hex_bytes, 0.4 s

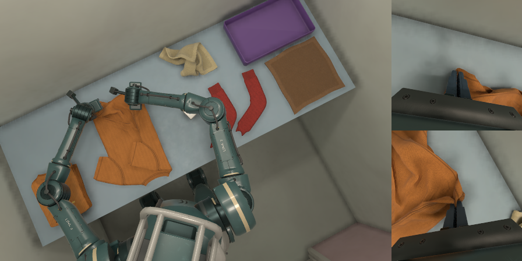R -249 1220 315, -13 96 24, 1 -24 97, 3. L -454 1245 273, -17 93 33, 89 0 45, 4. Base. Camera 2061, 0 99 13, 100 0 0

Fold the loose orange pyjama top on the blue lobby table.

80A8707C2800800800F6F8278017E5800800800F64800800800
